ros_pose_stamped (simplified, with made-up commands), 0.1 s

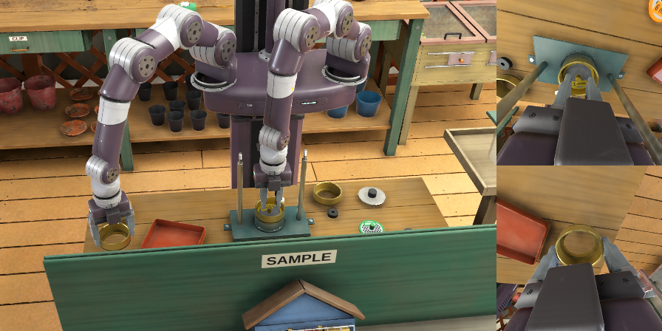R 369 -482 64, 0 0 -100, 34 -94 0, 82. L 311 -54 93, 0 0 -100, 1 -100 0, 29. Base. Camera 1502 -272 1168, -78 10 -62, 11 99 2
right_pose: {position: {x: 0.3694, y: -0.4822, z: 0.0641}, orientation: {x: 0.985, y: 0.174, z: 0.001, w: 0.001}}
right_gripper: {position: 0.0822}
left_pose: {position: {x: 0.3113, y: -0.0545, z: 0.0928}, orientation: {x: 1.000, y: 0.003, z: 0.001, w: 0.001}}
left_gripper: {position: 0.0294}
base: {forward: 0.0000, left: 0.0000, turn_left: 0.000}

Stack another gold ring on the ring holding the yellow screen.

right_pose: {position: {x: 0.3709, y: -0.4459, z: 0.0960}, orientation: {x: 0.987, y: 0.161, z: 0.001, w: 0.000}}
right_gripper: {position: 0.0729}
left_pose: {position: {x: 0.3465, y: -0.0474, z: 0.1061}, orientation: {x: 1.000, y: 0.012, z: 0.001, w: 0.000}}
left_gripper: {position: 0.0694}
base: {forward: -0.0002, left: 0.0001, turn_left: 0.000}
